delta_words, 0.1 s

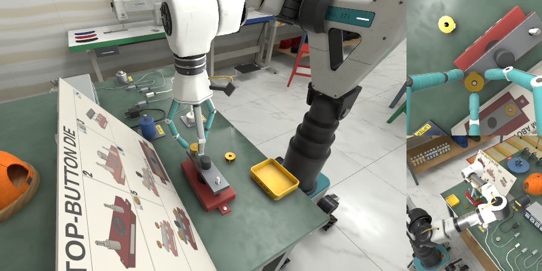R -28 360 378, 0 100 0, -69 0 -73, 37, tips 0 -25 199, 21 12 199, -21 12 199. Base. Camera 444, -1 65 76, 100 2 0

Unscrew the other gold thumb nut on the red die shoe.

R down 1 cw 39t500500500i500500500m500500500 B500500500
